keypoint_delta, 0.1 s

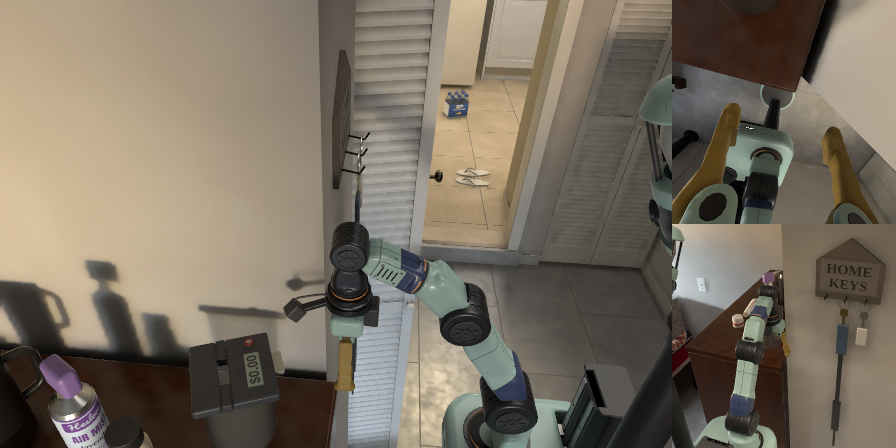R 17 676 553, 0 100 0, 11 0 99, 100. Camera 2077, 0 60 80, 100 0 0

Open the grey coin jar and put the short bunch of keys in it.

R500481500
